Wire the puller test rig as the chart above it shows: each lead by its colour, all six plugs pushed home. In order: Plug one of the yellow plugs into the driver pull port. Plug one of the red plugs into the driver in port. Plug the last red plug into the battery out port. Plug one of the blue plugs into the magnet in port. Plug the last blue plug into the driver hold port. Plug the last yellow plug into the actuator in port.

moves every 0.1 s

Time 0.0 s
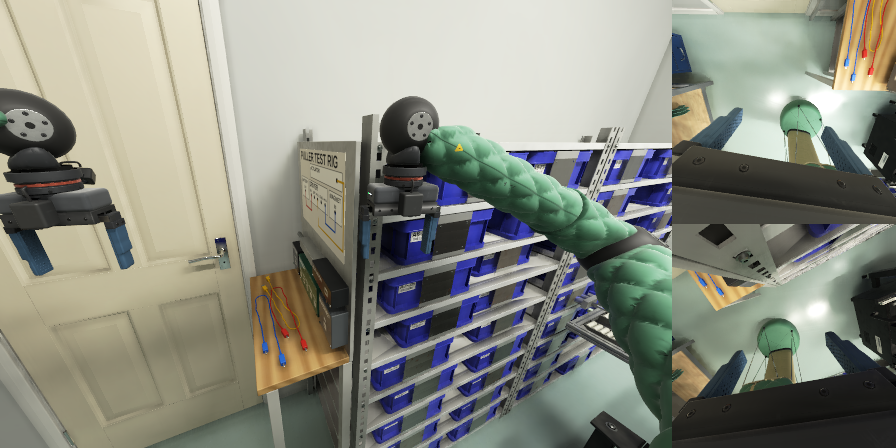C520 R528550345500600500599500516110e640550347 L396550332500600500599500516110e335477222

R501499499 L501499499
hold
L500498502502500500500
L499499508504499501500
L498499514506499501500
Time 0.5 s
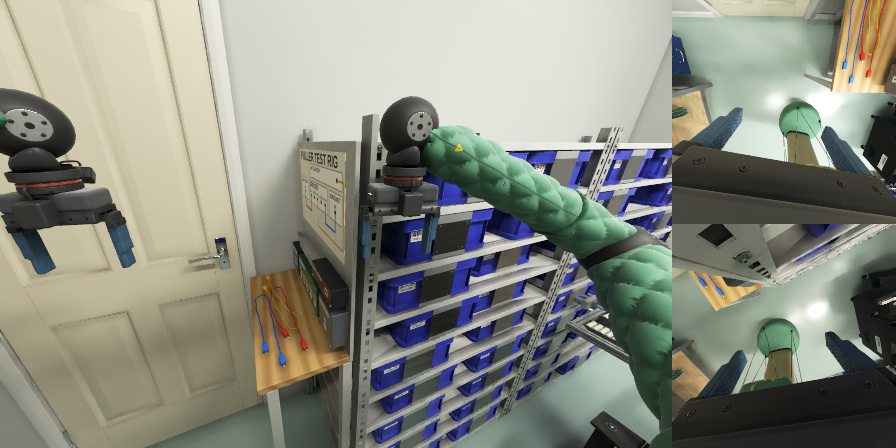C520 R528550345500600500599500516110e640550347 L395550334500600503599500516110e335477222

L496499520509498501500
L495498525512498500500
L494497531515498500500
L493495536517498501500
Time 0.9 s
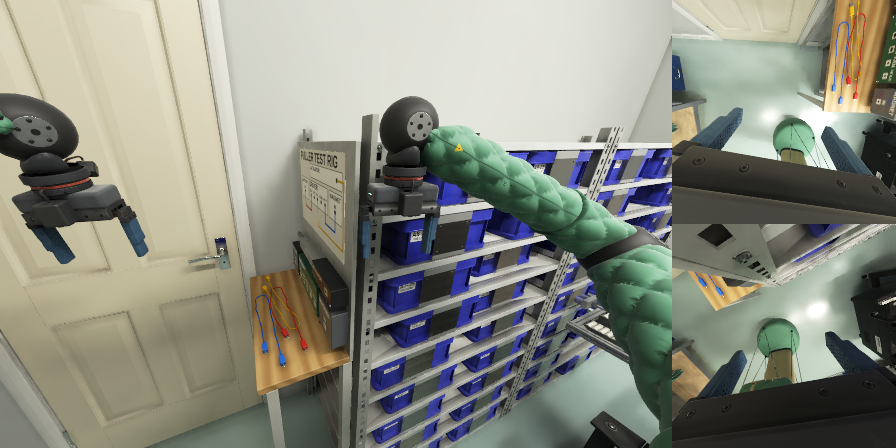C520 R528550345500600500599500516110e640550347 L393550345499598519598497519110e334478223

L492493540519498501500
L493490544521499500500
L494486547523500499500
L494482549525502499500
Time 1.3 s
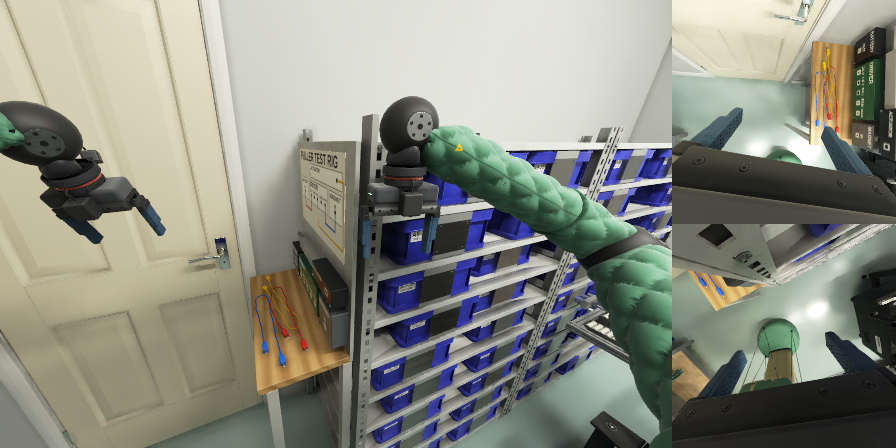C520 R528550345500600500599500516110e640550347 L390547364499589546598492519110e334479226

L496478548525503499500
L498475547526505498500
L502471544527507498500
L505469541527509498500e496507515
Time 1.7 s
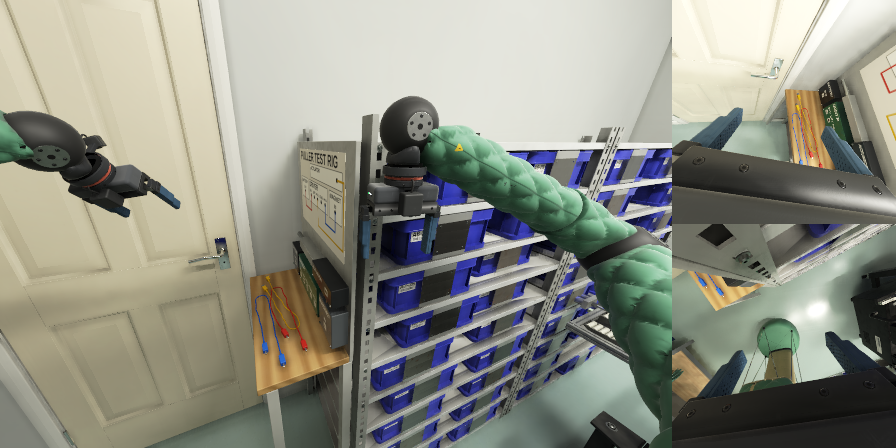C520 R528550345500600500599500516110e640550347 L388537384505566575598484508110e331482230

L509468535525512498500e498505515
L513468530524514498500e497506515
L517471522522516497500e496508515
L520473515521518498500e496508515
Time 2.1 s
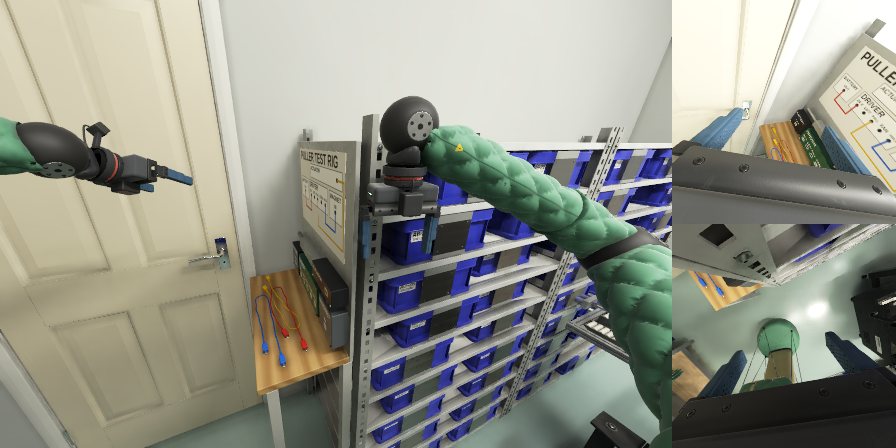C520 R528550345500600500599500516110e640550347 L393525397523538590597482483110e330484233

L522478508519520499500e496509515
L523482502516522500500
L523488495513523501500
L523494490510523501500e494513516
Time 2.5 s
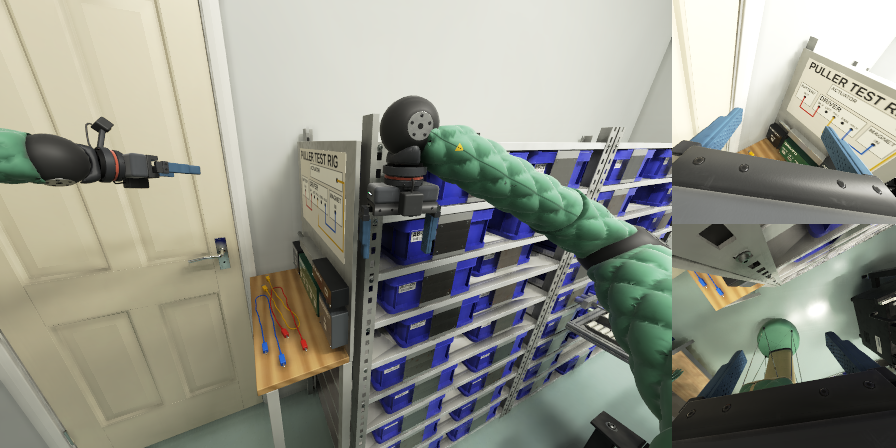C520 R528550345500600500599500516110e640550347 L401518400547519586588488455110e329486236

L522500486508522502500e493514516
L519506482506522503500e495511516
L517510479503522504500e497508515
L514513478501521505500e498508515
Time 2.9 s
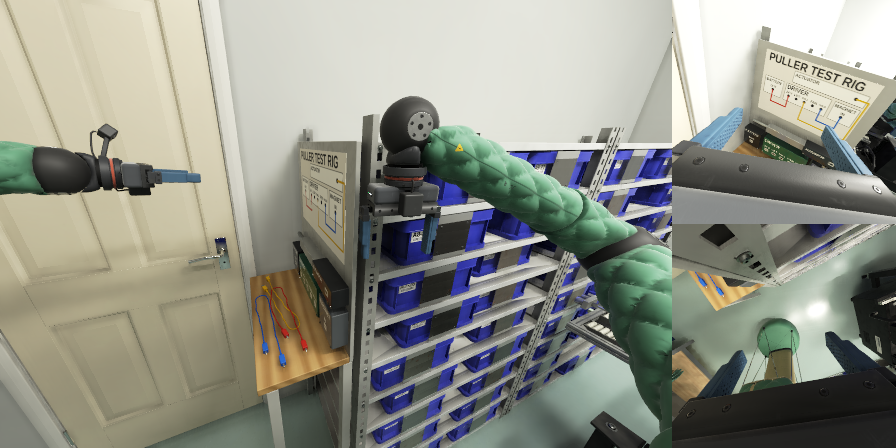C520 R528550345500600500599500516110e640550347 L411521393574514566567498425110e326491238

L510516478500519506500e499507515
L507518477499518506500e499506514
L505518478498516506500e499505513
L503517480497514506500e500505513
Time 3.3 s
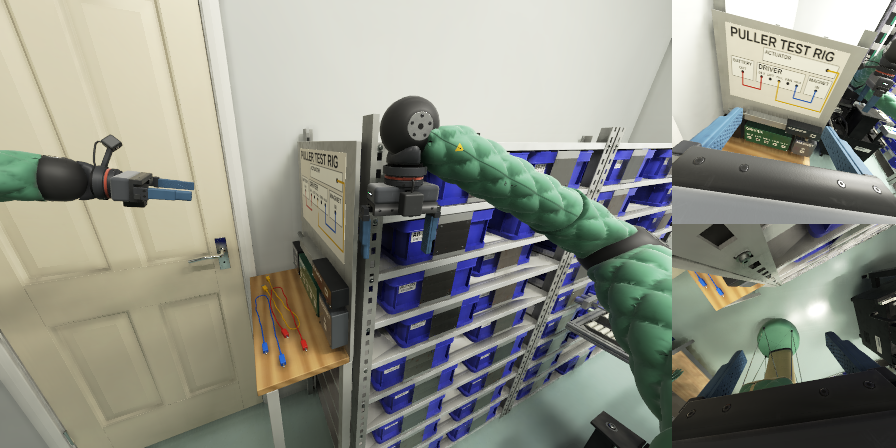C520 R528550345500600500599500516110e640550347 L413529384587521545545502411110e325494240

L501516482497512506500e500504513
L500513485497510505500e501503512
L500510487497508504500e502501512
L500509490498506504500e502501511
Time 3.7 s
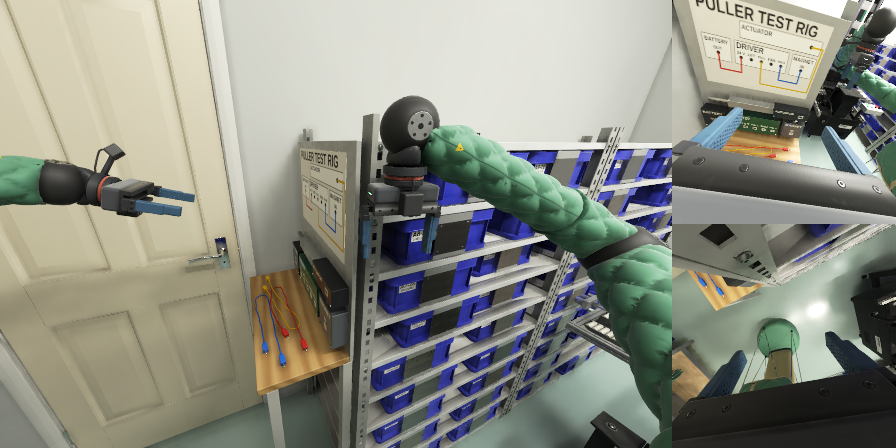C520 R528550345500600500599500516110e640550347 L413535377591529530531501405110e325495242

L500504493499504503500e502500510
Le502500510
L501499498
hold
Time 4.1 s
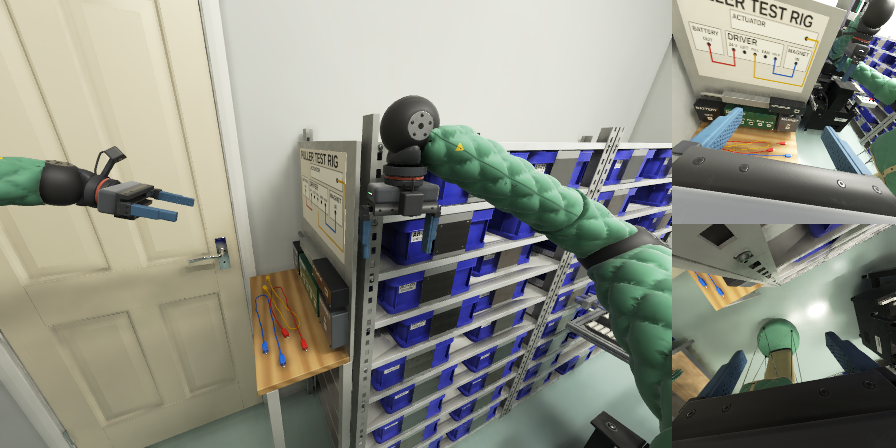C520 R528550345500600500599500516110e640550347 L412537376591532526528500404110e324496242

hold
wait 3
L502497498
L503496498
L502497498
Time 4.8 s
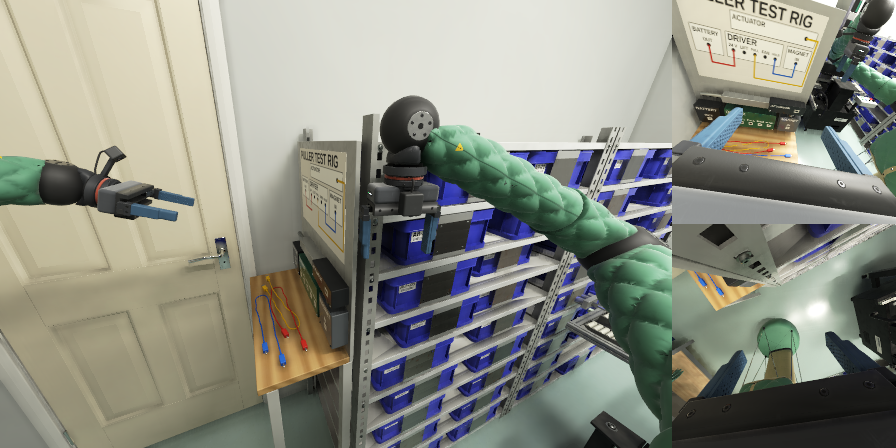C520 R528550345500600500599500516110e640550347 L413536376591532526528500404110e324495242

hold
hold
L501499498500499500460
L496503495502496500460
L489508491504492499460
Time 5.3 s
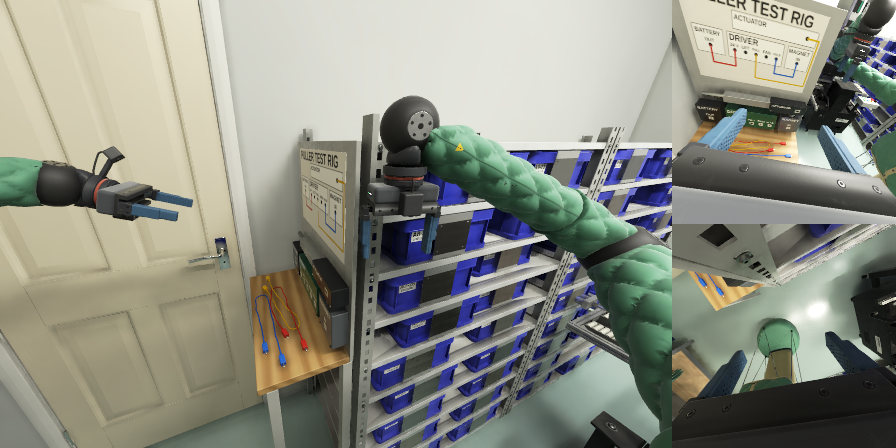C520 R528550345500600500599500516110e640550347 L412537375590531529530501405089e323496240

L479514486506486499460
L472519483508482499462
L469521481508481500500
L469521481508481500500e480547458
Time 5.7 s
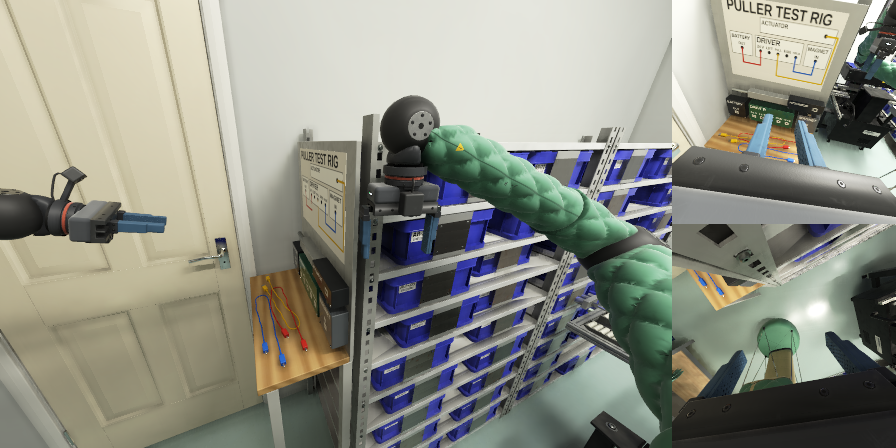C520 R528550345500600500599500516110e641550347 L401545369581526552551510415032e315511222

L473518485507483500500e483548465
L479514488506486499500e488540473
L482511490506488499500e493529478
L484509491505490500500
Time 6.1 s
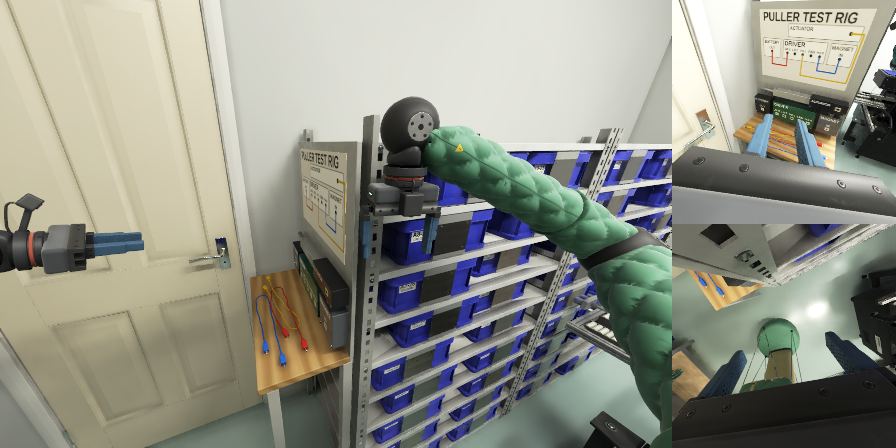C520 R528550346500600500599500516110e641551347 L391553364568518571569517430032e310528207

L484508492505490500500
L484508493505490500500e498517487
L484508493504491500500
L484509495503491500500
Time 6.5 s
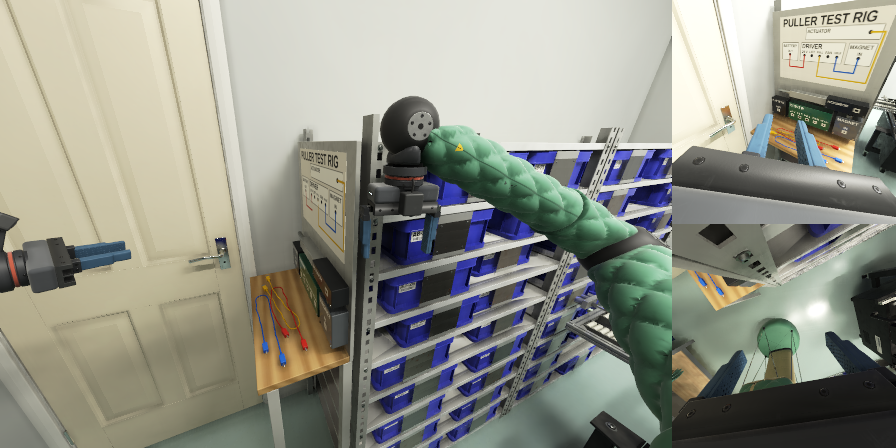C520 R528550346500600500599500516110e641551347 L383556362557513581578521441032e309535199

L485511498504490501500
L487512502504490501500
L490516509504489501500
L496521520504487502500
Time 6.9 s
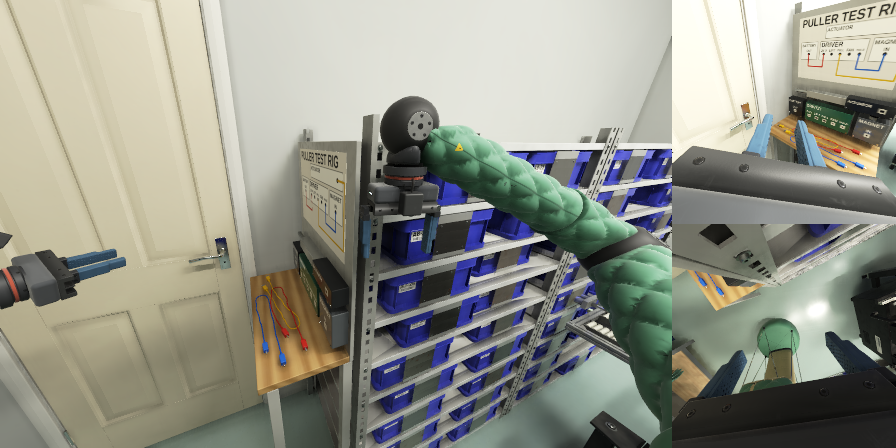C519 R528550346500600500599500516110e641551348 L377562364545509589585525455032e307546198

L502522525504486502500e491552533
L504517520502489502500
L505511512499494503500
L506508504497498503500
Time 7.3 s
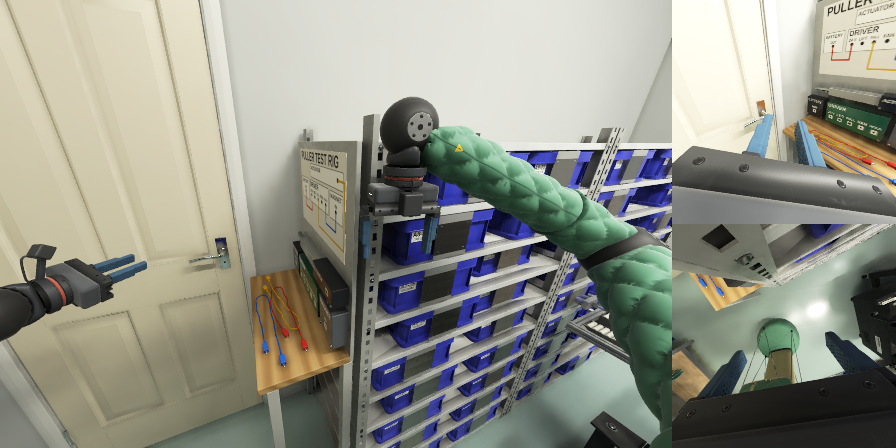C520 R528550345500600500599500516110e641551347 L378570374531508595590529468032e305565208

L507504500497500503500
L508502499496501503500
L509502500496502503500
L509502500496503503500
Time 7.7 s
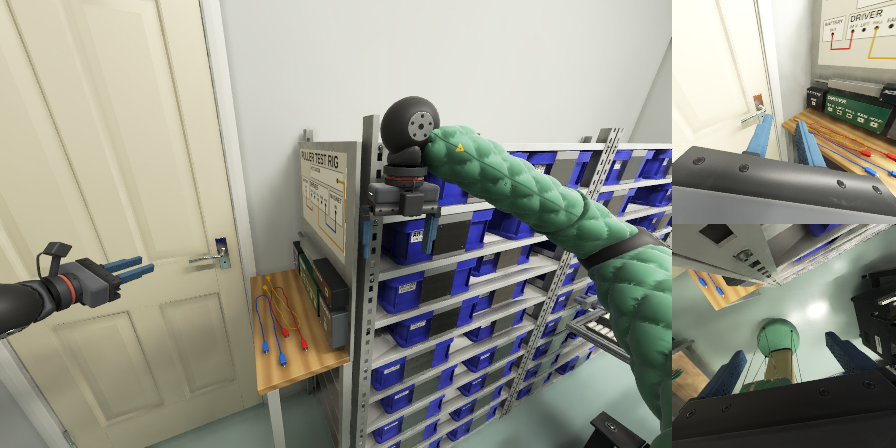C520 R528550345500600500599500516110e641551347 L381572375531514594589531466032e305569212

L509502501495504503500
L510500502495504503500
L512500503494505504500
L514500505493505504500
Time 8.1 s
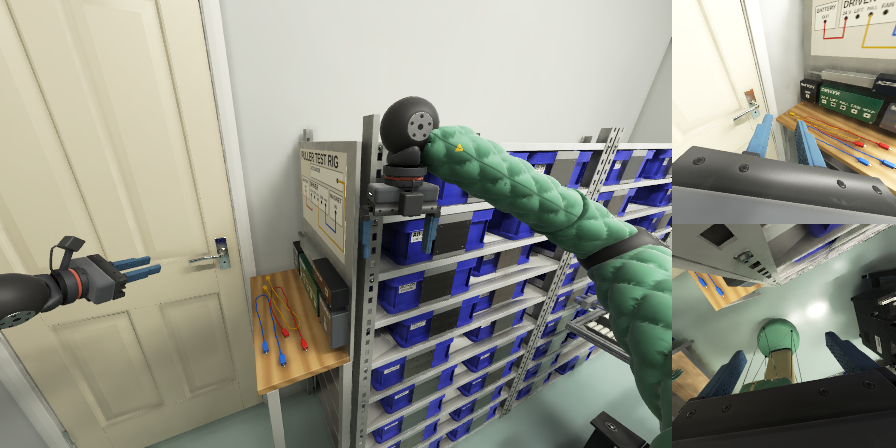C520 R528550345500600500599500516110e641551347 L385573376536523590585532458032e305572216

L515500508492506504500
L516501510491508505500
L519502512489510507500
L521502514487512507500
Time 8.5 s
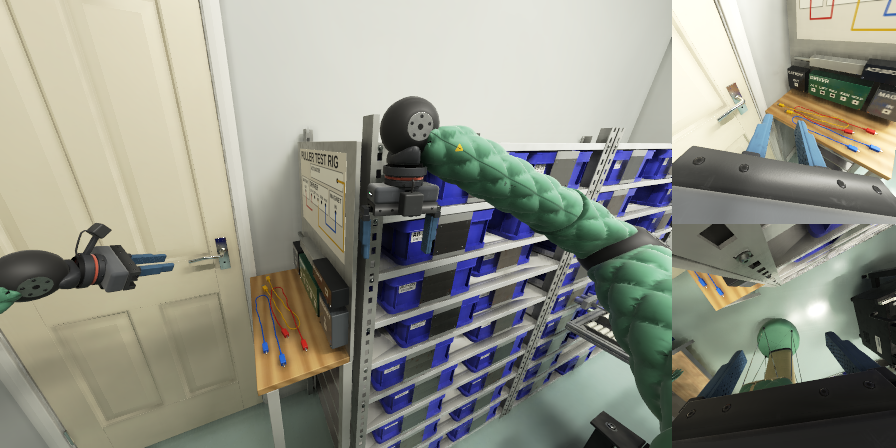C520 R528550345500600500599500516110e641551347 L391574381544538582577532444032e306580229

L523502515486514507500
L524501515485516508500e514518564
L523501514485517508500
L522500514485518508500
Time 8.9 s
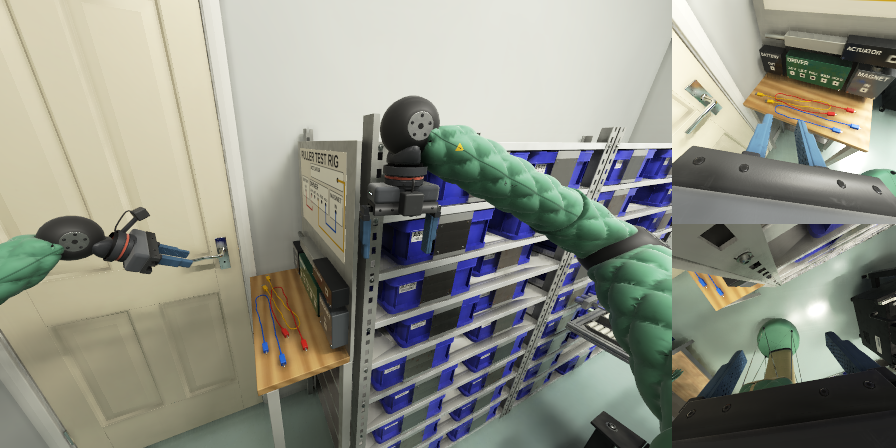C520 R528550345500600500599500516110e641550347 L401576387555559560558525422032e311587252

L520500513485517507500
L518499513485517507500
L516500513486517507500
L515499511487515506500
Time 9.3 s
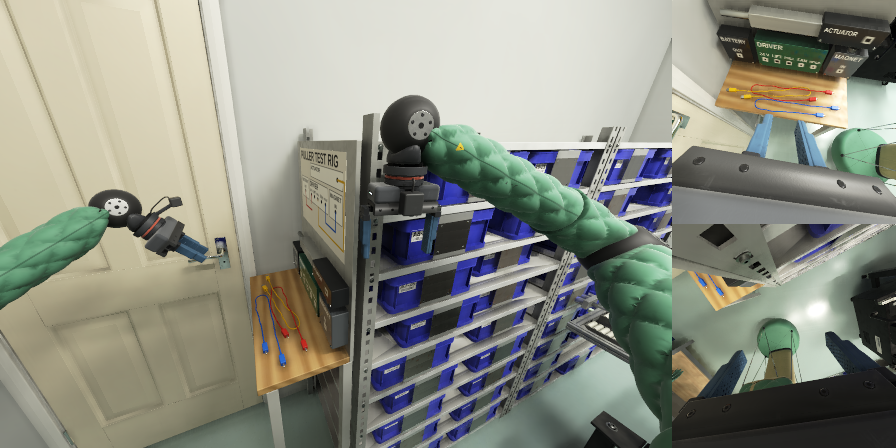C520 R528550345500600500599500516110e640550347 L408576393560574530534511407032e320588276

L513499508489512505500
L510498506492509504500
L506498503495506503500
hold
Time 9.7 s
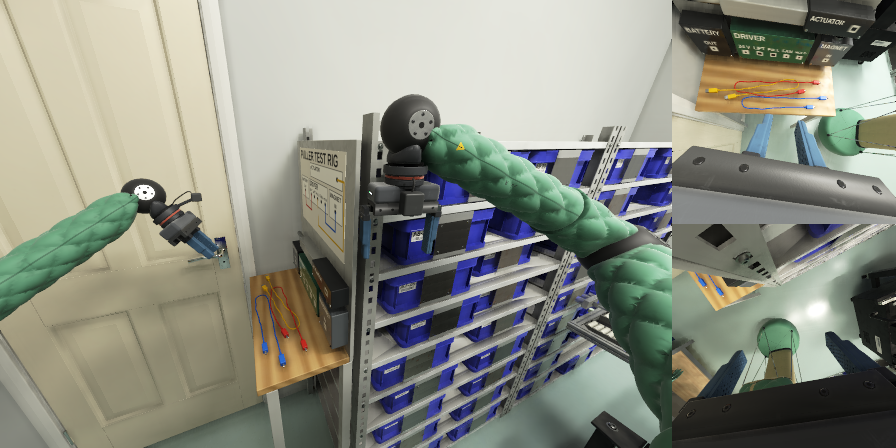C520 R528550344500600500599500516110e640550346 L412576396559580512519500402032e326586289

L501499499
L501499499500500500500
hold
L501501502500497500500
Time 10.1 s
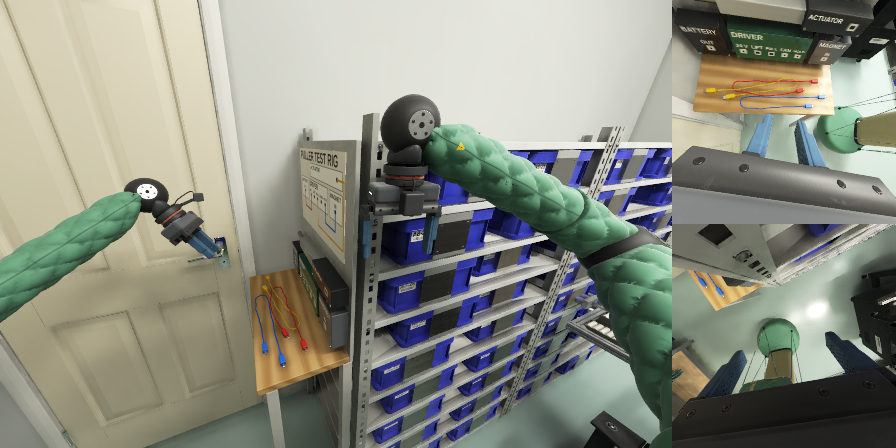C520 R528550345500600500599500516110e640550346 L412576396558580511519499402032e327586289

L503506509500492500500
L505511516500486501500
L507516522499479502500
L507519525499475502500e506503508
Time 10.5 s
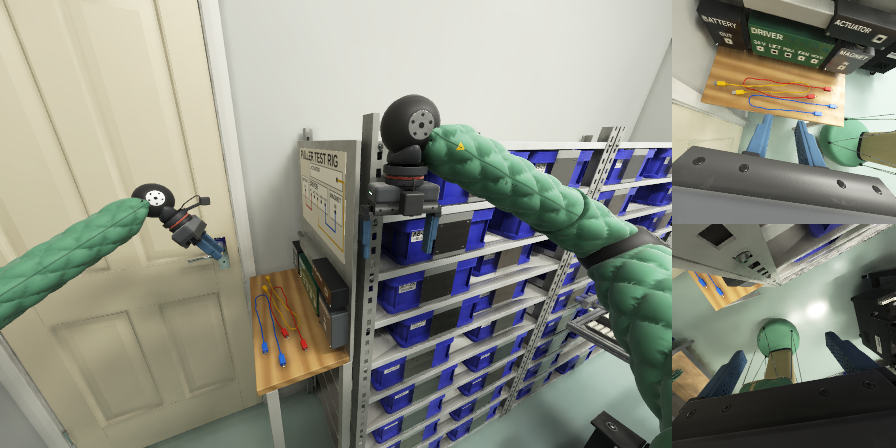C520 R528550345500600500599500516110e640550346 L413581403554581521538499408032e327588290

L507521527500474502500e507504509
L507521528500474502500e510505513
L508522528500473501500
L507521529500473501500
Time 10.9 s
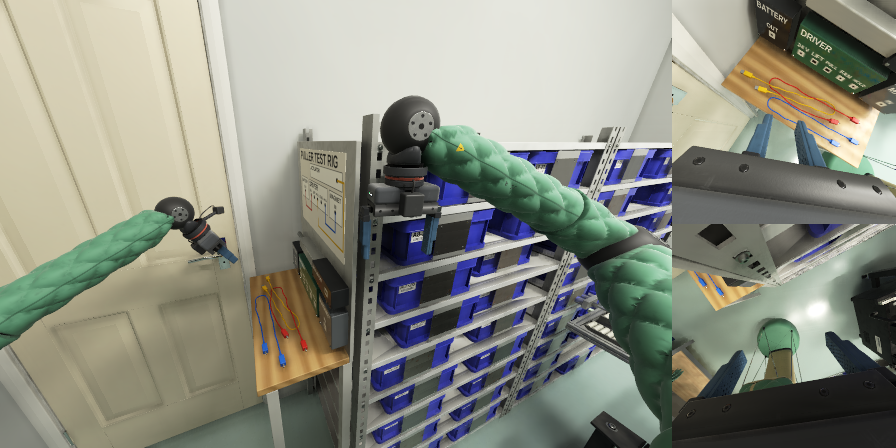C520 R528550345500600500599500516110e640550346 L416592415541583539570499429032e330589294

L507522530499473501500
L508522532499473501500
L508522533499473501500
L508522533498474501500
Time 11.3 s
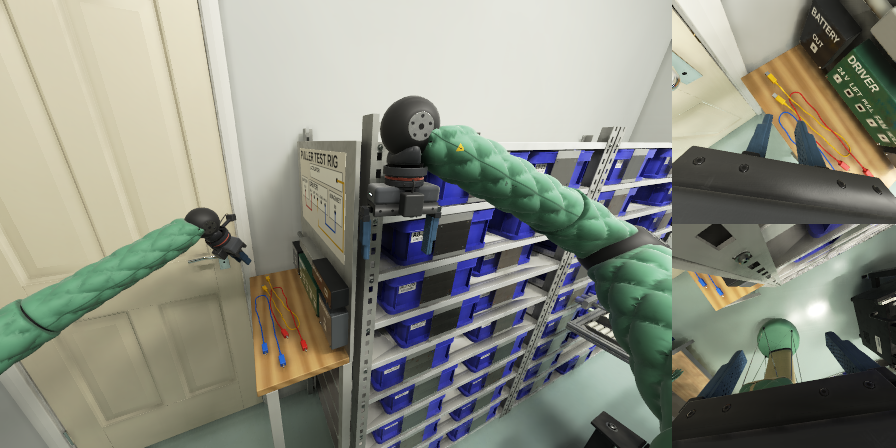C520 R528550345500600500599500516110e640550346 L419602429522584549592499461032e337592303

L508521533498474501500
L509522533499473501500e534506534
L508521532499473501500e536505534
L508522532499473501500e540505535
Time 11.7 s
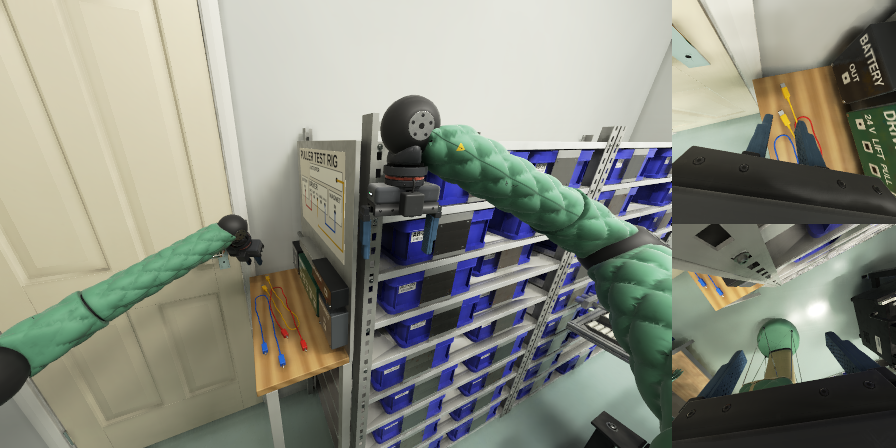C520 R528550344500600500599500516110e640550346 L422611443502586551600499498032e349594315

L508522532499473501500
L507523528499474501500
L506527523499476501500
L504528517499480500500
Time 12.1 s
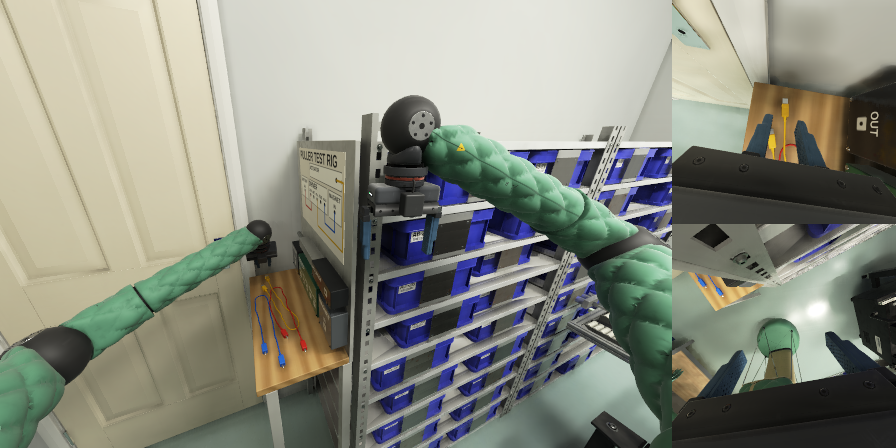C520 R528550344500600500599500516110e640550346 L425622455483587547594500535032e364597326

L502527513499484500500
L500519508500489500500
L500507502500495500500
hold
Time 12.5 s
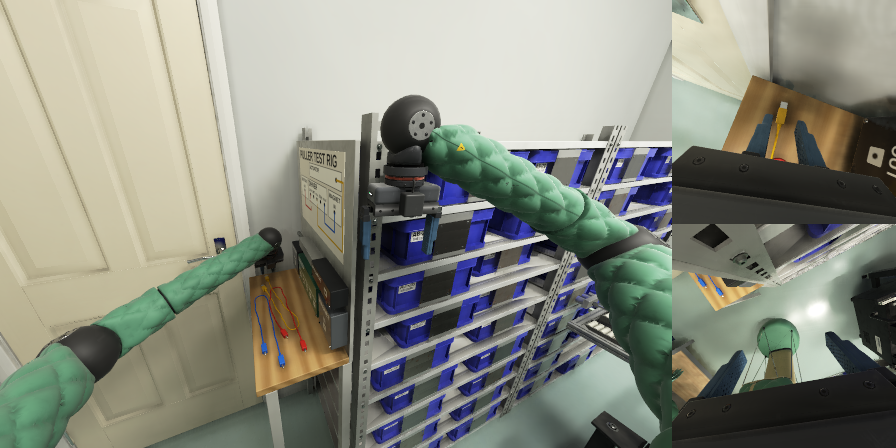C520 R528550344500600500599500516110e640550346 L426631459475587542587500550032e372600330

L499498498
hold
hold
hold
L498499500
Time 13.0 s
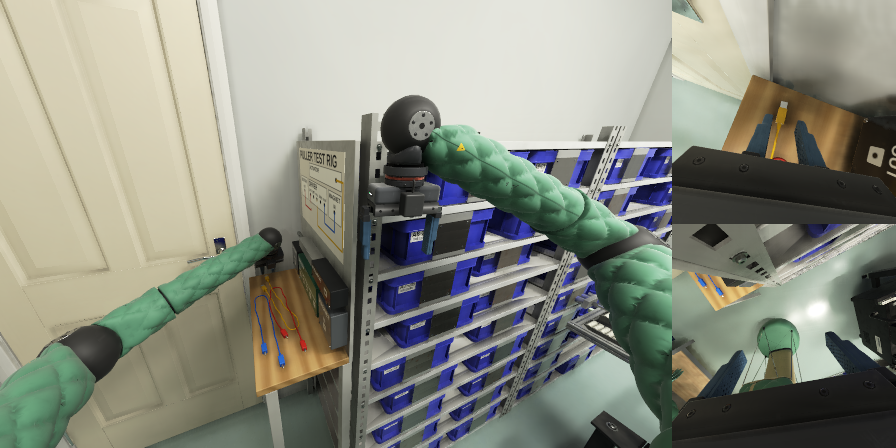C520 R528550344500600500599500516110e640550346 L426631460475587542587500550032e372600330

L497499499
hold
hold
hold
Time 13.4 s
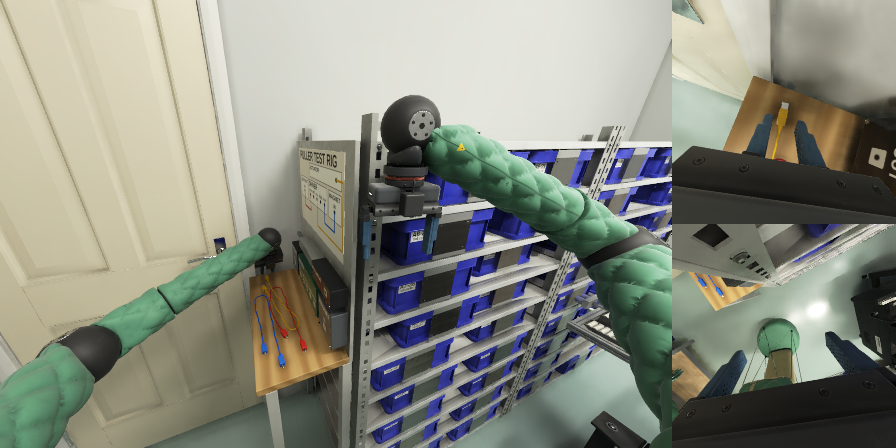C520 R528550344500600500599500516110e640550346 L425631460475587542587500550032e372600330

L498511502e507503503
L496523504
L495526504
L496520503500501500500
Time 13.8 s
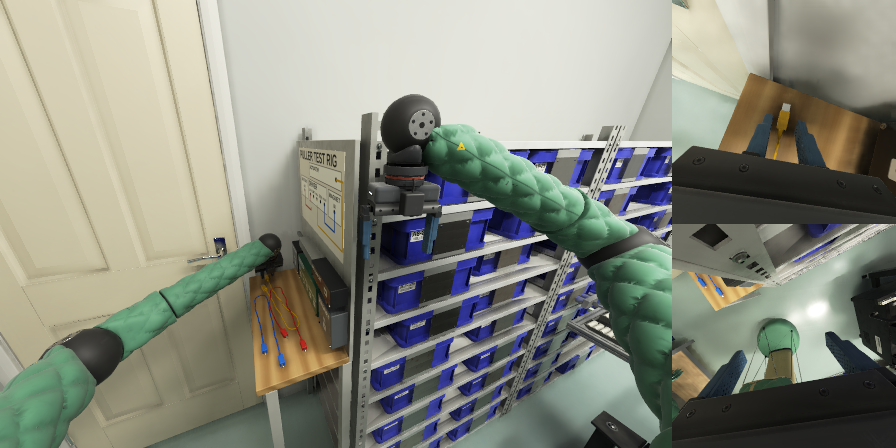C520 R528550344500600500599500516110e640550346 L424639461475587542587500550032e373602330

L497511501
L499502499
hold
L499498499501500500468
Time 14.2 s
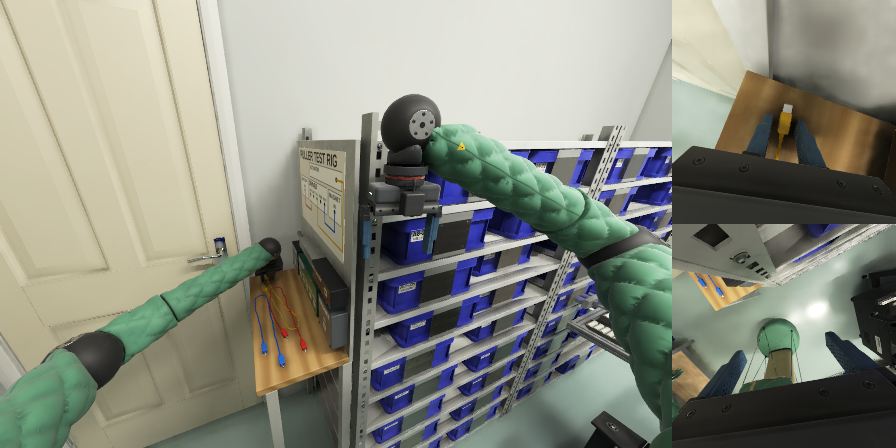C520 R528550344500600500599500516110e640550346 L424642462476587542587501549032e373604329

hold
L499499499
hold
hold
